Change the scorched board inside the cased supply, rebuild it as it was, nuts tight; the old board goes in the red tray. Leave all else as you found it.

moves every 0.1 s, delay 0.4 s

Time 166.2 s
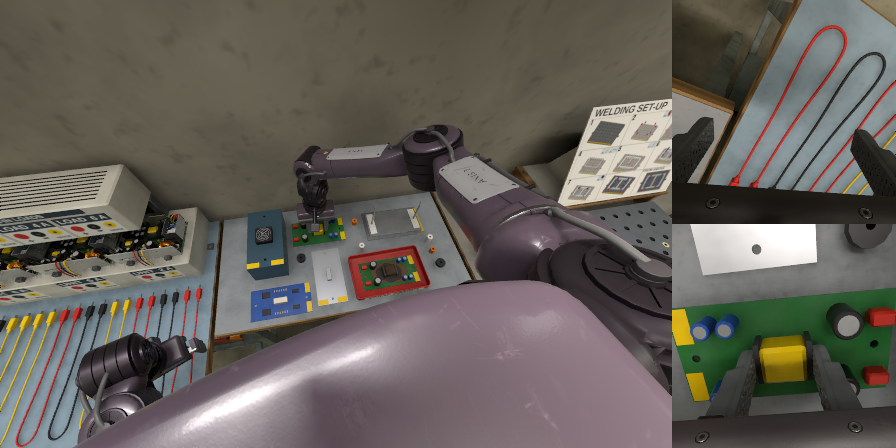C558 R485680356500600500401500485044e543574327 L411657255482598504417487445110e450609167

R534463504
R540470505
R544475506
R547480506e536486492
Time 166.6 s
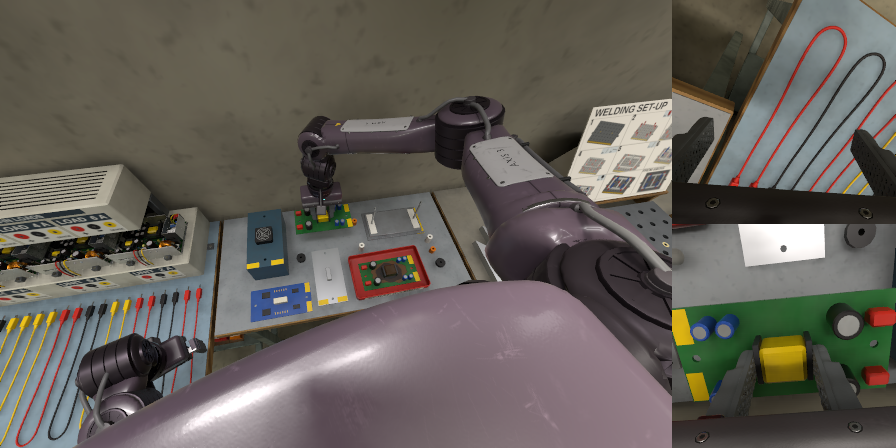C558 R492660357500600500401500485044e553564331 L411657255482598504417487445110e450609167

R547482506e534480490
R548483506e533481488
R548483506e531482486 Le499501501
R548485505e528484484
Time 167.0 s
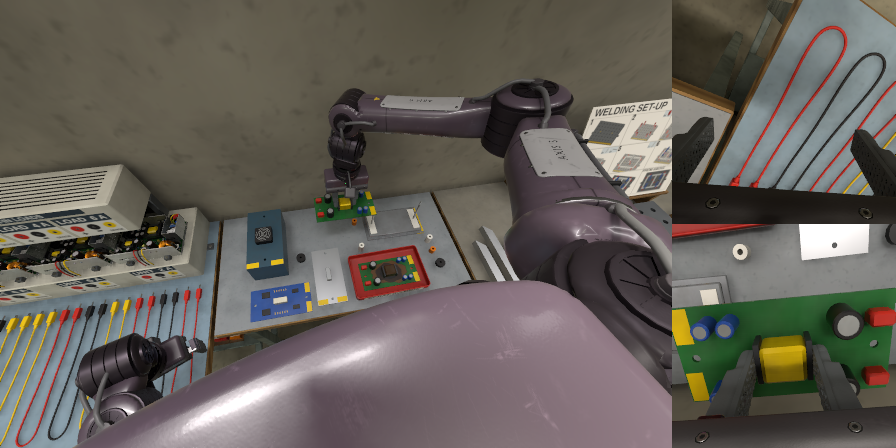C558 R509647360500600500401500485044e570557329 L411657255482598504417487445110e450609167

R547488506e525486484
R544502505e521495486
R538516505e514504490
R525525503
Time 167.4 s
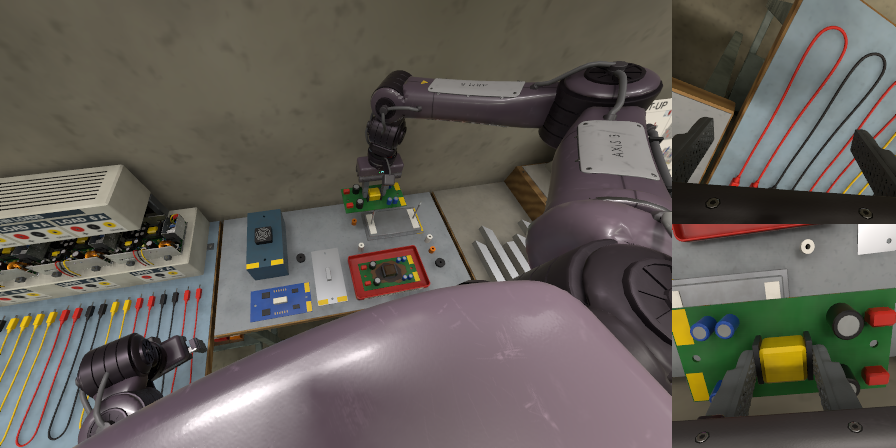C558 R530640363500600500401500485044e586549323 L411657255482598504417487445110e450609167

R512527501
R503521499
R499513498
R499505498
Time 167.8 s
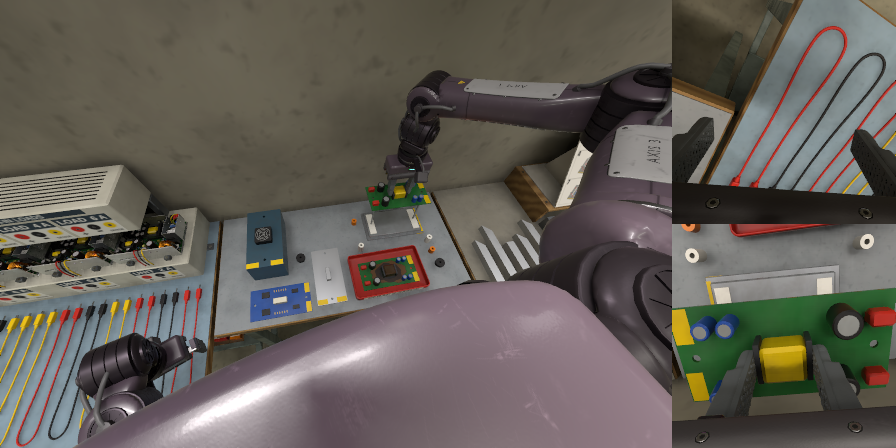C558 R548644366500600500401500485044e595547317 L410657255482598504417487445110e449609168

hold
hold
hold
hold
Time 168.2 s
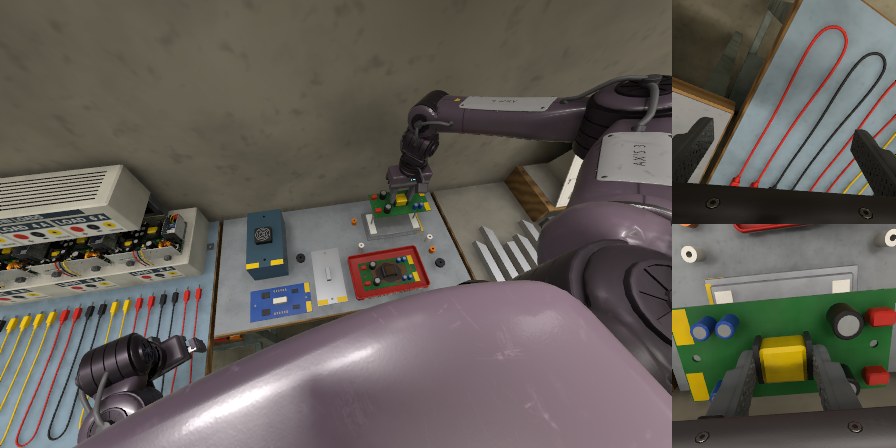C558 R550653365500600500401500485044e595550317 L411657255482598503417487445110e450609167

hold
hold
R498498498
hold
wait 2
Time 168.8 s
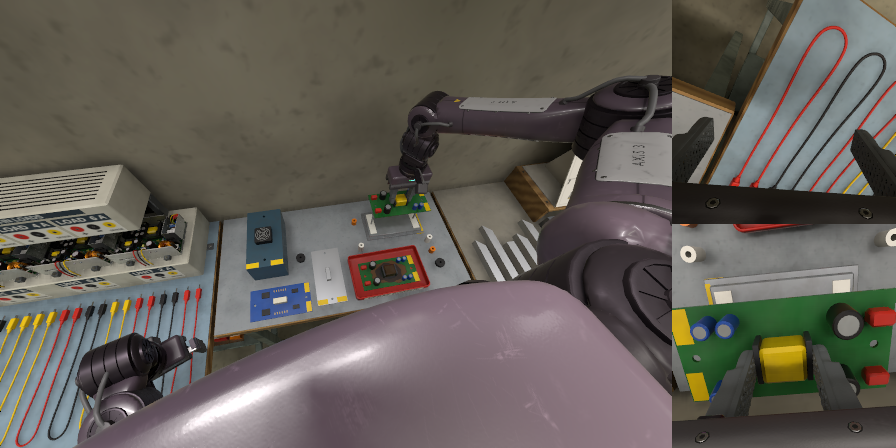C558 R550653366500600500401500485044e595550317 L411657255482598503417487445110e449609167

hold
R499501499
R499503499
R500504498
R500504498
R500503499
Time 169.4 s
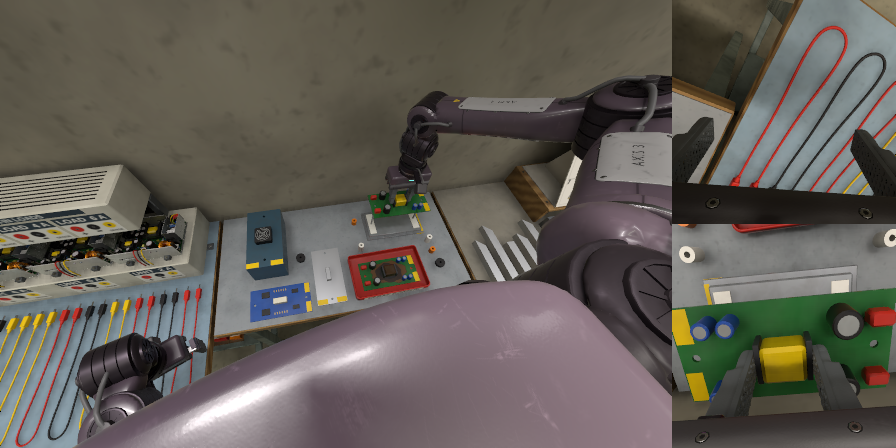C558 R550653366500600500401500485044e595550317 L411657255482598504417487445110e449609167

R499503499
R499503499
R499503499
R499503498
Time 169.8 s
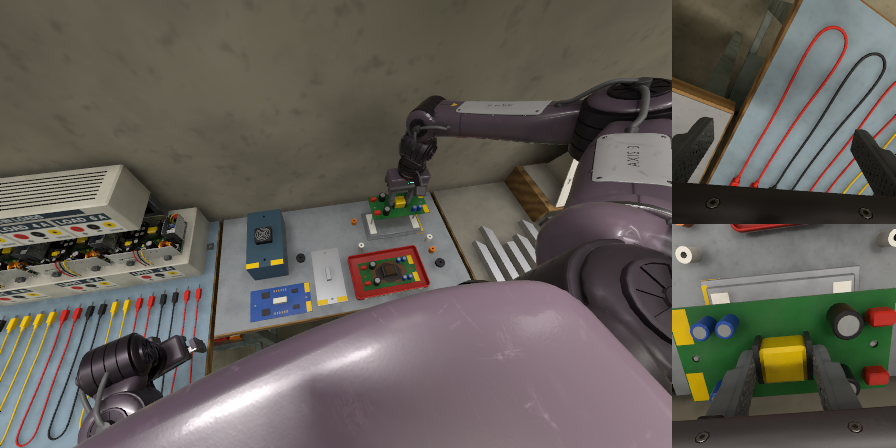C558 R550655365500600500401500485044e594551317 L411657255482598504417487445110e449609167

R499503498
R499503498
R499502499
hold
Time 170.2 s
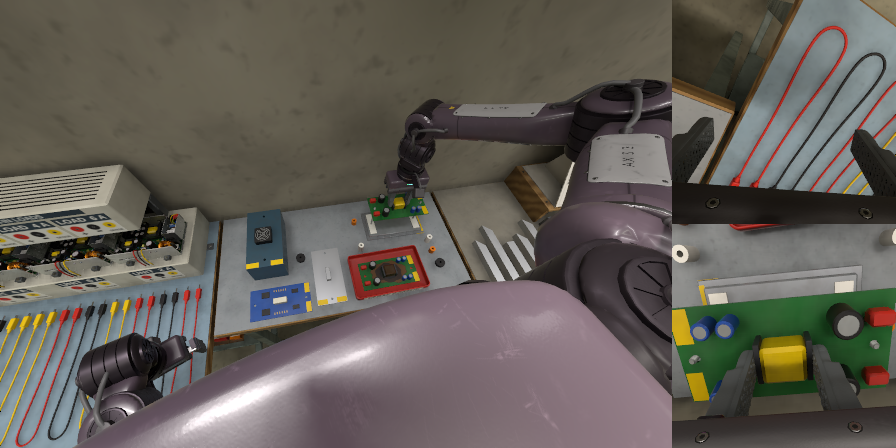C558 R550657366500600500401500485044e594552318 L411657255482598504417487445110e449609167

hold
R500500499
R500497499
hold
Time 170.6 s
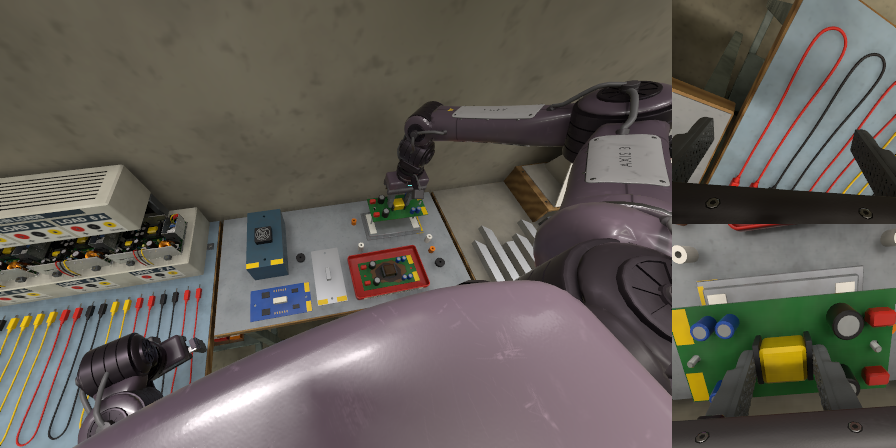C558 R550658366500600500401500485044e593552319 L411657255482598504417487445110e449609168

hold
R500499498
R500501498
hold
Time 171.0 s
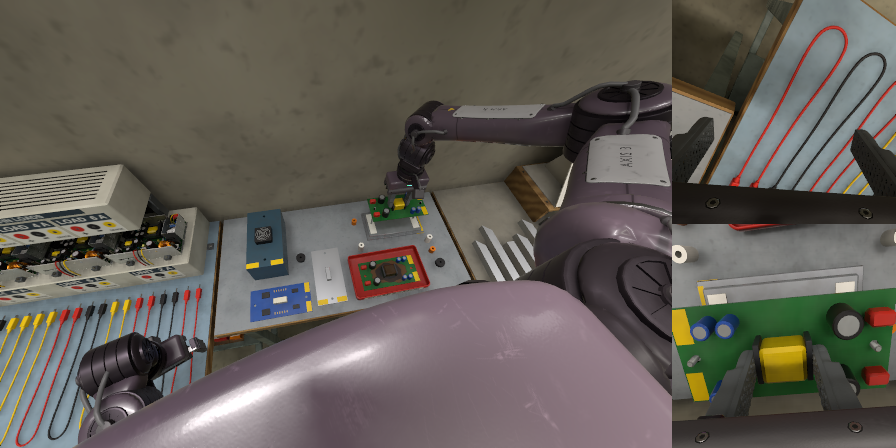C558 R550658366500600500401500485044e593552318 L411657255482598503417487445110e449609167

R499501499
hold
hold
hold
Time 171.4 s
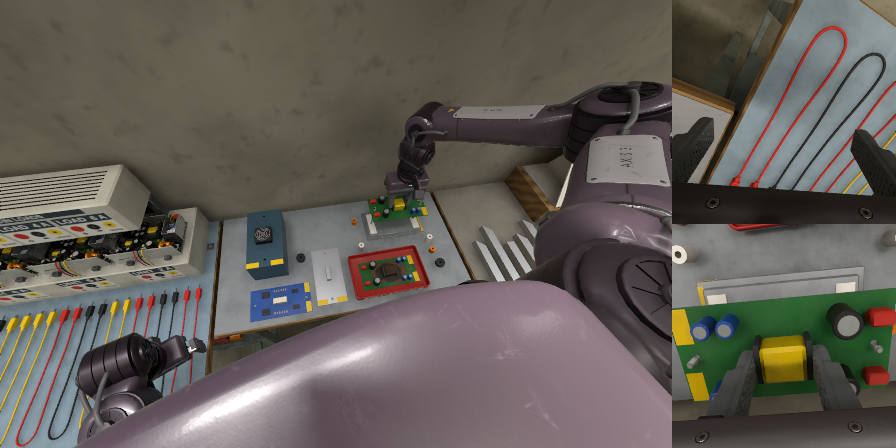C558 R550659366500600500401500485044e594552318 L411657255482598504417487445110e449609167

R500509498
R500520498
R500525499
R499524499
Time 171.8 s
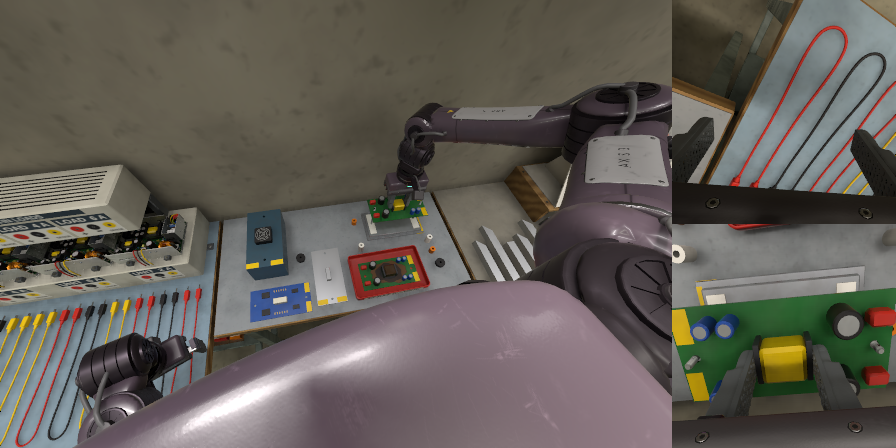C558 R550659366500600500401500485044e593553318 L411657255482598503417487445110e449609167

R499524499
R499523499
R500518498
R500511498
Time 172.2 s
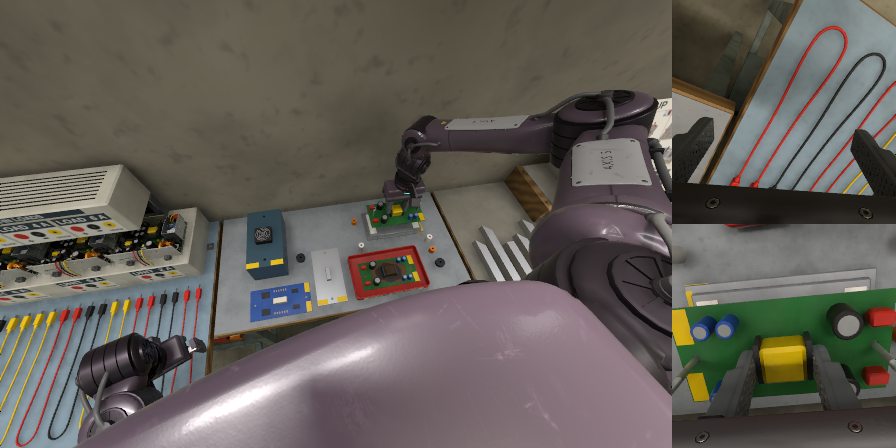C558 R550668366500600500401500485044e591556319 L411657255482598504417487445110e449609167

R499505499
hold
hold
hold
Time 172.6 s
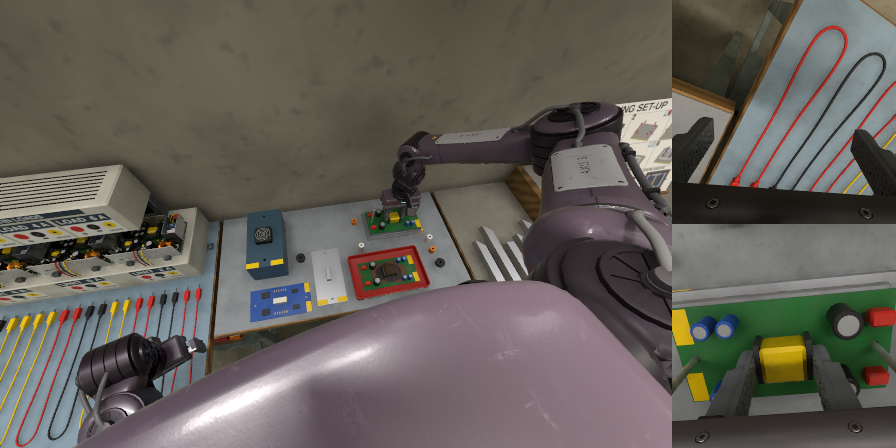C558 R550678365500600500401500485044e588561321 L411657255482598504417487445110e450609167

R500499499500500500514
hold
hold
R500499498
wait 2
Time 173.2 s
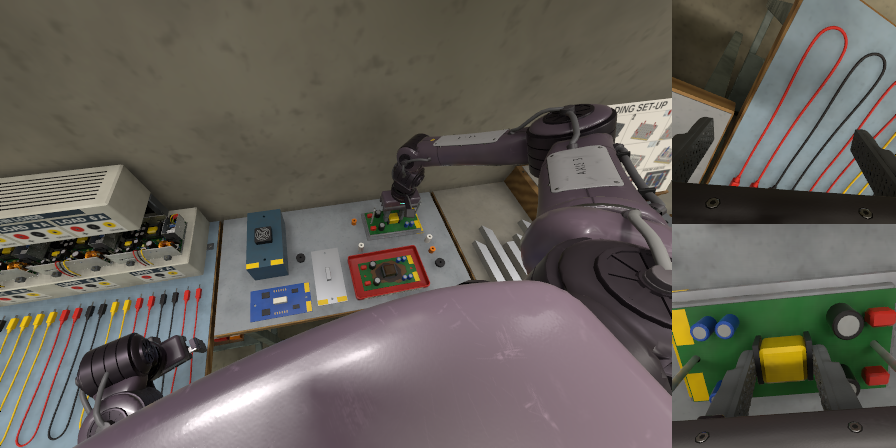C558 R550679366500600500401500485044e587562321 L411657255482598504417487445110e450609167

R500493499
R499483499
R499473499e507486498
R500465499e509482497
R500461499
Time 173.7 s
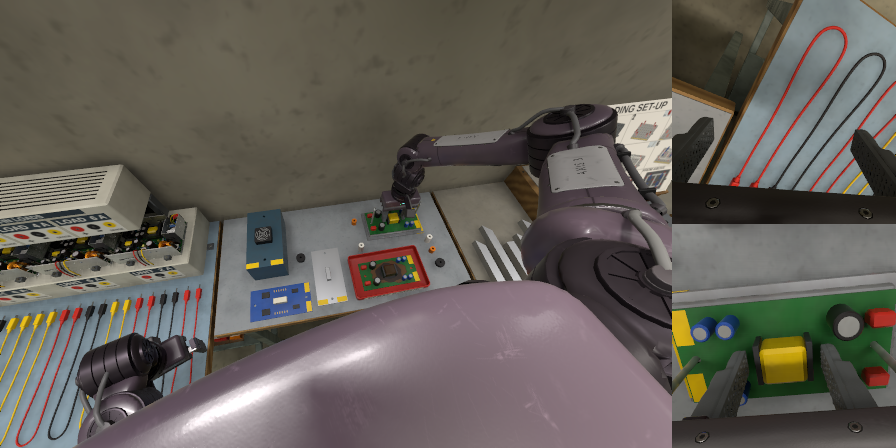C558 R550679366500600500401500485058e587562321 L411657255482598504417487445110e449609167

R500461498
R501462498500488500500
R504464496500468500500
R509467492500455499500
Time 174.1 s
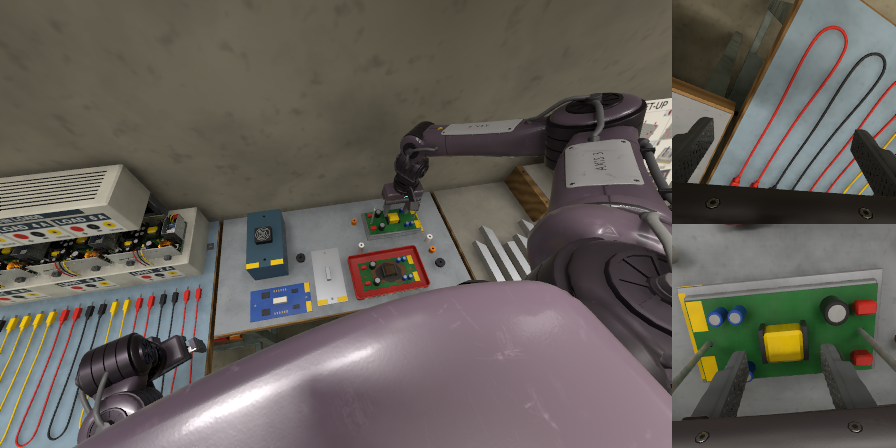C558 R550668366500600500401500485058e591556320 L411657255482598504417487445110e449609167

R517472488500451499500e518487485
R523477485500450500500e522490480
R526481482500450500500e521496478
R528485481500450500500
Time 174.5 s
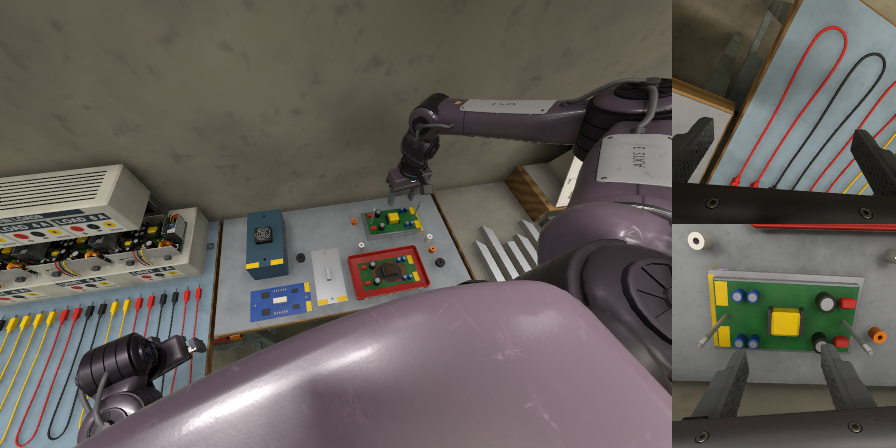C558 R551652365500600500407500463058e596550316 L411657255482598503417487445110e449609167

R529489481500450500500
R527497482500450499500
R525509482500449499500
R521520485500449499500
